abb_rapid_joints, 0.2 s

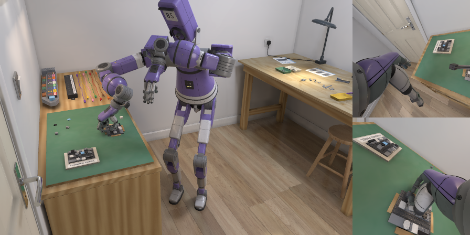R joints 99 54 -79 109 41 -97 106, 539 -283 19, 1 3 -100, 60 -80 -2, 4, tips 18 33 107, 19 59 108, 6 45 63, -10 43 55. L joints 132 16 -78 99 66 -98 79, 532 -39 250, 0 0 -100, -100 0 0, 96, tips 15 12 123, 21 -106 124, 4 -106 125, -13 -107 122. Torso joints 364. Base. Camera 1662 457 766, -84 -28 -46, -31 95 0
T_ROB_R: MoveAbsJ [99.1,54.2,-78.9,108.8,41.0,-96.8,106.1], vmax, fine, tool0;
T_ROB_R: g_MoveTo 4.3;
T_ROB_R: Set_thumb [17.7,32.7,106.5];
T_ROB_R: Set_index [18.6,59.0,107.8];
T_ROB_R: Set_middle [6.5,44.8,63.2];
T_ROB_R: Set_ring [-10.3,42.7,55.4];
T_ROB_L: MoveAbsJ [132.2,16.2,-77.7,99.1,66.1,-97.9,78.6], vmax, fine, tool0;
T_ROB_L: g_MoveTo 96.0;
T_ROB_L: Set_thumb [15.1,12.0,123.1];
T_ROB_L: Set_index [21.1,-105.7,124.2];
T_ROB_L: Set_middle [4.0,-106.3,125.3];
T_ROB_L: Set_ring [-12.5,-106.9,121.6];
Set_torso [364.3];
Set_base [0.0,0.0,0.0];

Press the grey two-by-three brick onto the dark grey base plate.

T_ROB_R: MoveAbsJ [99.1,54.1,-78.9,108.7,40.9,-96.8,106.1], vmax, fine, tool0;
T_ROB_R: g_MoveTo 0.0;
T_ROB_R: Set_thumb [18.1,33.7,106.0];
T_ROB_R: Set_index [18.9,57.6,107.3];
T_ROB_R: Set_middle [6.5,44.8,63.3];
T_ROB_R: Set_ring [-10.5,41.9,55.8];
T_ROB_L: MoveAbsJ [132.2,16.1,-77.7,99.0,66.1,-97.9,78.5], vmax, fine, tool0;
